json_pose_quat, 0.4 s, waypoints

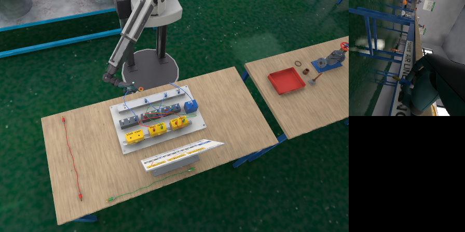R 530 -319 738, 89 13 -43, -4 98 22, 0, tips 18 36 105, 19 58 104, 7 32 70, -8 29 65, -17 31 57. Base. Camera 1431 -479 2276, -37 23 -90, 36 93 9
{"arm": {"position": [0.530, -0.319, 0.738], "rotation": [0.524, 0.041, 0.845, 0.103], "gripper": 0.000, "thumb": [0.018, 0.036, 0.105], "index": [0.019, 0.058, 0.104], "middle": [0.007, 0.032, 0.070], "ring": [-0.008, 0.029, 0.065], "little": [-0.017, 0.031, 0.057]}, "base": [0.000, 0.000, 0.000]}

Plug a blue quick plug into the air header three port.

{"arm": {"position": [0.517, -0.328, 0.847], "rotation": [0.536, 0.028, 0.840, 0.080], "thumb": [0.018, 0.042, 0.100], "index": [0.020, 0.051, 0.100], "ring": [-0.008, 0.029, 0.063], "little": [-0.016, 0.031, 0.057]}}
